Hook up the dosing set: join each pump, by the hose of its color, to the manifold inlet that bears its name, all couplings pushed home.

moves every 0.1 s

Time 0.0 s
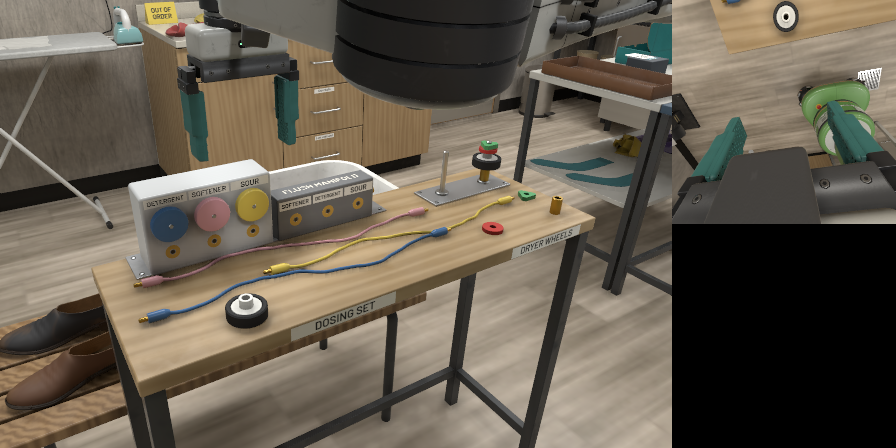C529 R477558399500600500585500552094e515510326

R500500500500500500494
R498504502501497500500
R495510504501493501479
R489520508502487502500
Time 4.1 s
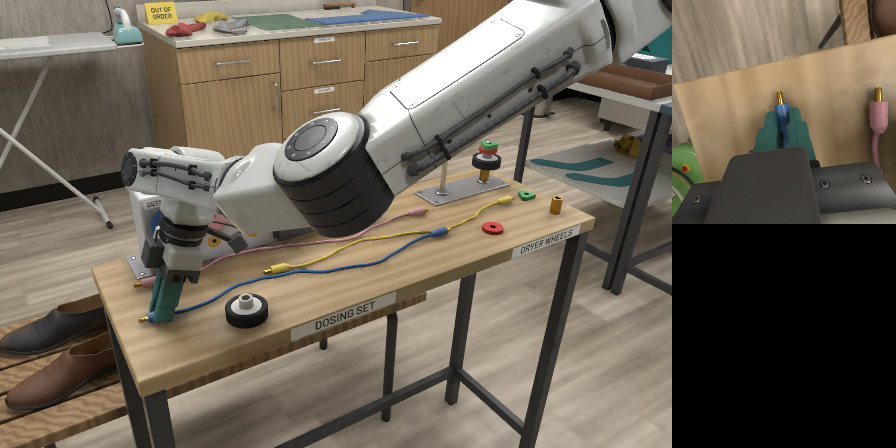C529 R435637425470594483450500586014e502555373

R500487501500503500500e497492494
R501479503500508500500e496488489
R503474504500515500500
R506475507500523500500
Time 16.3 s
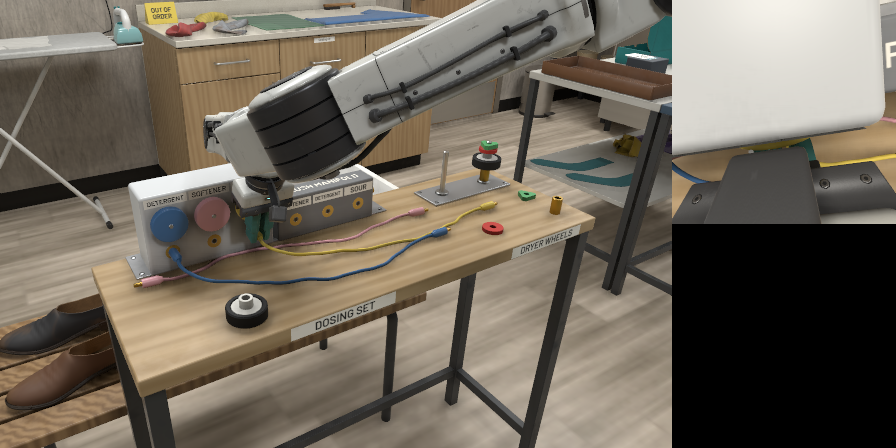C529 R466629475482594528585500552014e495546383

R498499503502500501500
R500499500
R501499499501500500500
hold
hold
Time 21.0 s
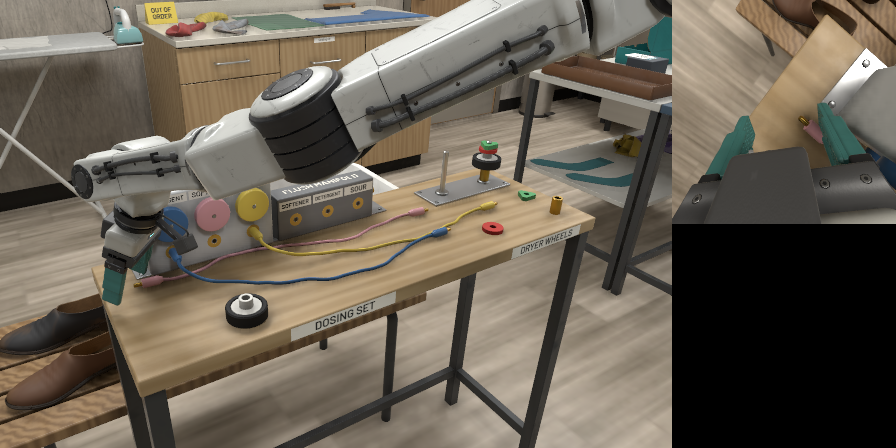C529 R417634440468594511518495598074e495547385

R501511500500499501500
R503506498499497501500
R506502494499493501491
R511501492498486500500e498494492
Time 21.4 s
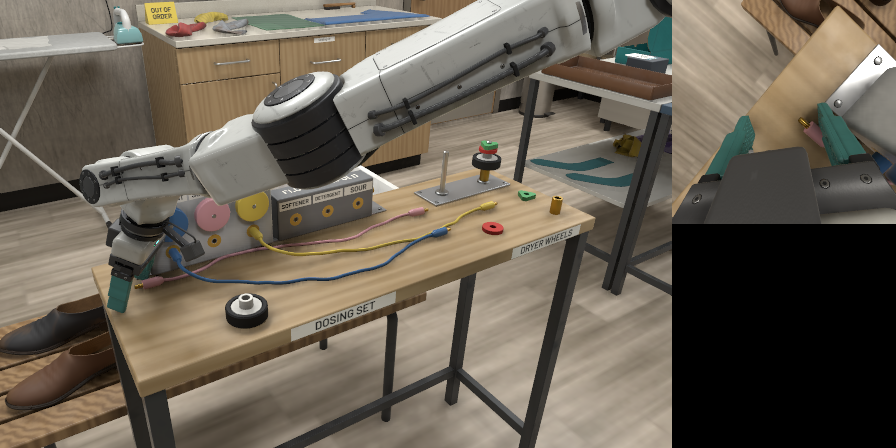C529 R418636438466594507510496599074e496548385

R516501490497480500482
R517501491497476500500
R518500492498475499485
R516500494499475499500
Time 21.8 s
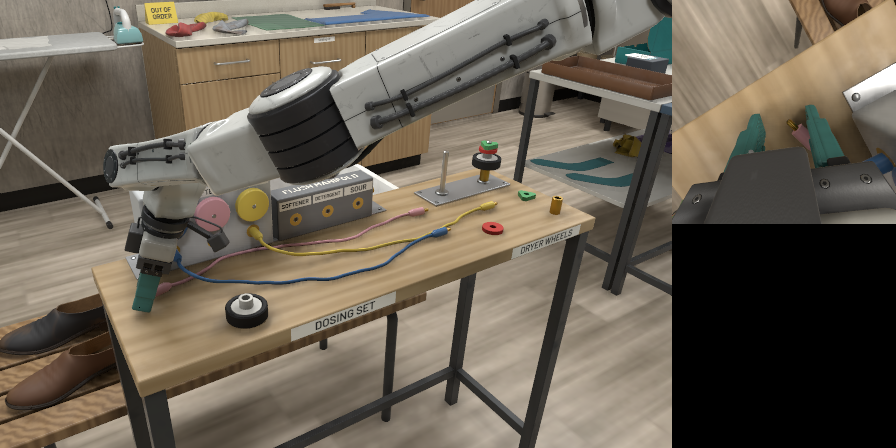C529 R426636435467594492476499597048e495546383

R514500495499476500494
R511500498500480500500
R507500500500485500500e499498508
R504500500500492499500
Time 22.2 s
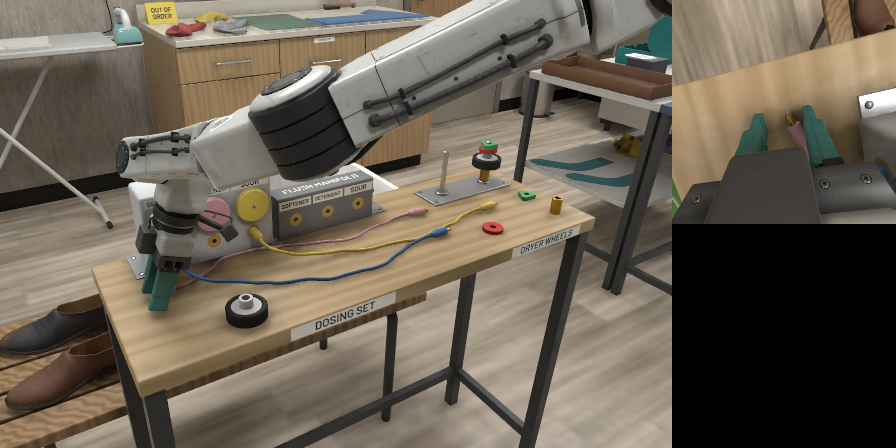C529 R430637434470594483451500587042e495546385

hold
hold
R500500500500500500500
hold
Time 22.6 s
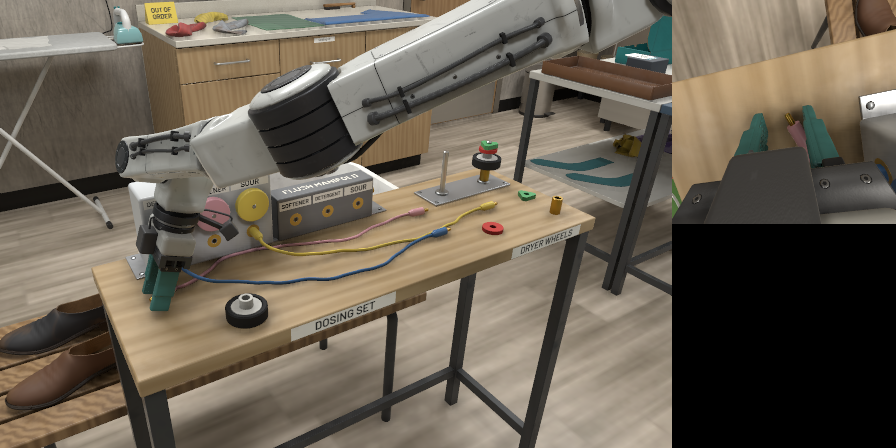C529 R430637434470594483451500587042e495546386

hold
hold
R500499500500500500521
hold
hold
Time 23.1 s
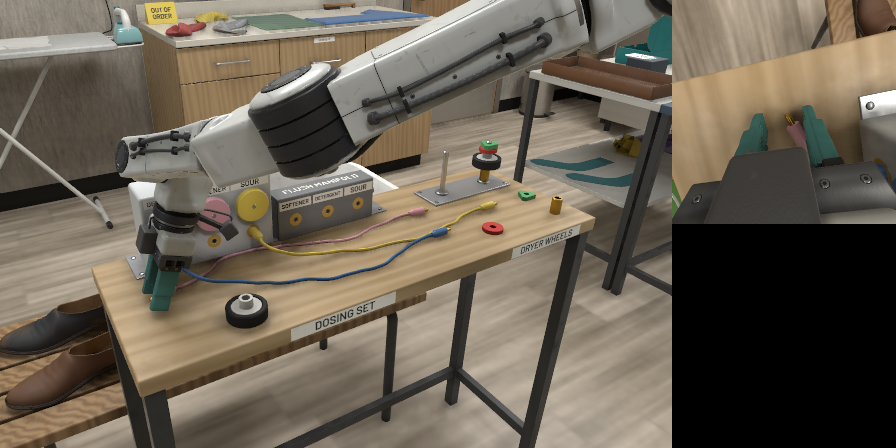C529 R430637434470594483451500587042e495546386

hold
hold
hold
hold
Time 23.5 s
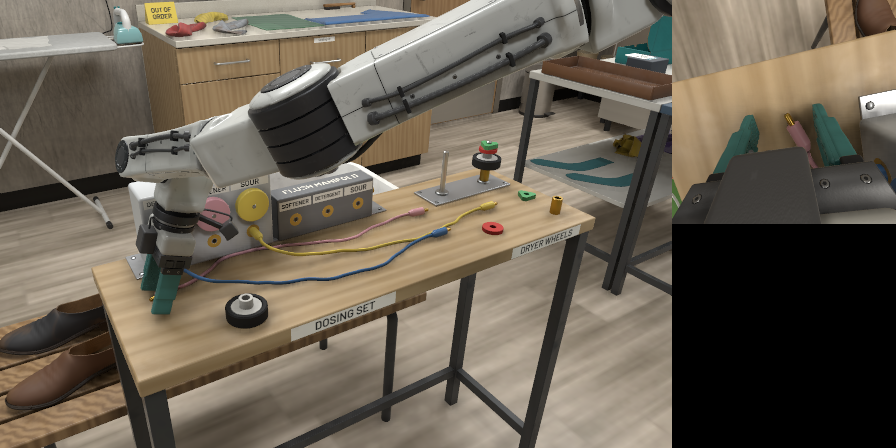C529 R430637434470594483451500587063e495546386

hold
R501500500500499500500
R506500502500493500500
R512500505500486500500
R515500506500482500500
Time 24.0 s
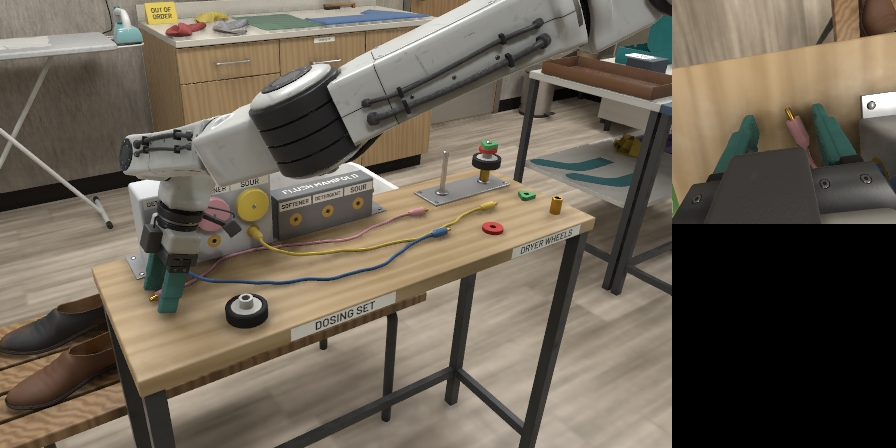C529 R432637435472594480442500581063e495546388

R515500506500482500500
R512500504500486500500
R507500502500491500500
R503499501
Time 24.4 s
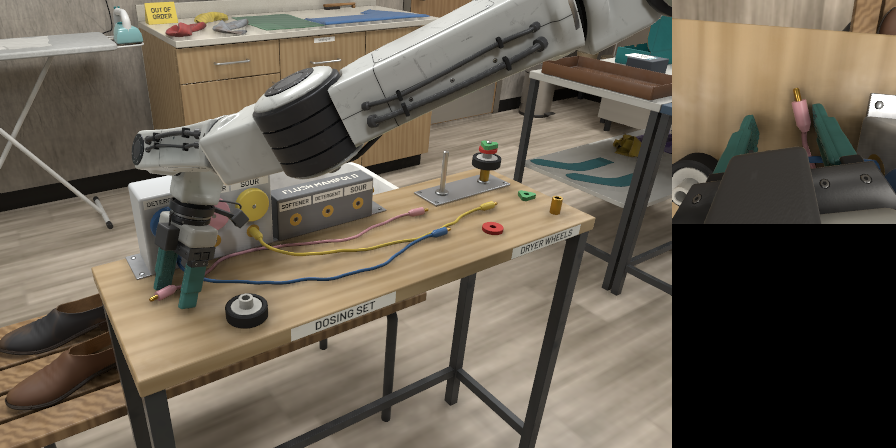C529 R437637437477594475426500568063e496548391

R501499501500499500500
hold
R500500500500500500460
R500500500500500500460
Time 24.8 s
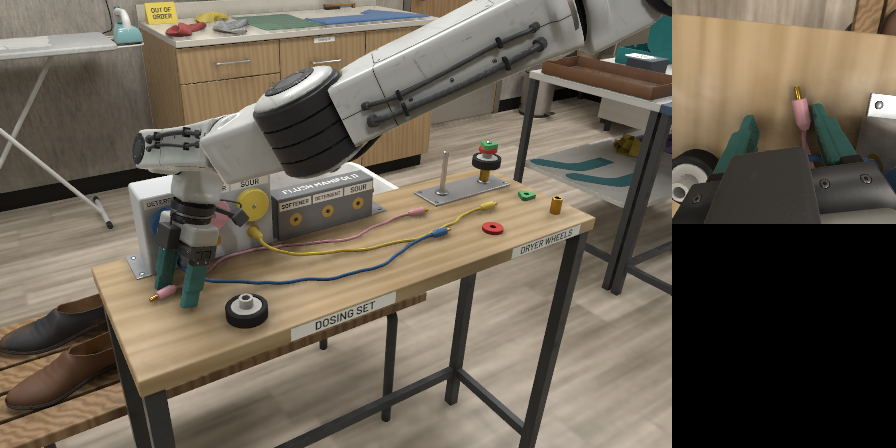C529 R437637437477594475426500567063e496548391

R500500500500500500460
R501499500500500500460
R501499500500500500460
R500500500500500500460
